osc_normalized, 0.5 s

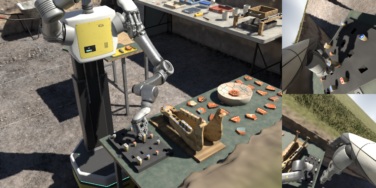R 529 55 604, 0 0 -100, 100 0 0, 104, tips 9 -10 133, 25 112 135, 7 113 135, -11 113 131. L 626 26 51, 42 4 -91, -10 100 0, 5, tips 16 -34 134, 17 -63 135, 7 -48 75, -11 -44 67. Base. Camera 1727 -537 1055, -76 39 -52, 48 88 -5

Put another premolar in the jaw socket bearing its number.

[0.000, -0.002, 0.000, 0.000, 0.000, 0.000, -1.00, 0.000, 0.000, 0.000, 0.000, 0.000, 0.000, 0.000, 0.000, 0.000, 0.000, 0.000, 0.000, 0.078, 0.378, 0.481, -0.015, 0.002, -0.073, 1.00, 0.000, 0.001, 0.000, -0.002, 0.000, -0.001, 0.001, -0.001, -0.029, 0.000, -0.007, -0.024, 0.000, 0.000, 0.000]
